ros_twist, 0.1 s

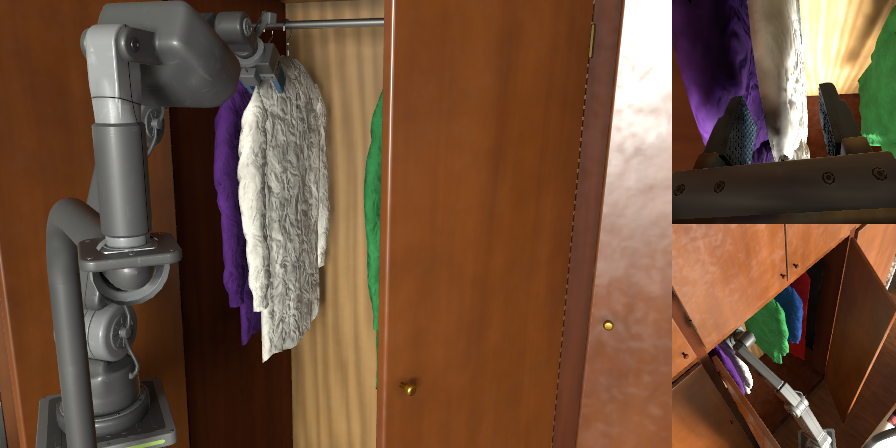R 393 399 1400, 52 63 -58, 77 -64 0, 56. Camera -9 -923 1417, 38 89 -24, 92 -39 0

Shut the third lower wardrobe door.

twist: {linear: {x: -0.141, y: -0.170, z: 0.006}, angular: {x: -0.19, y: 0.11, z: 0.00}}
gripper: {position: 0.094}
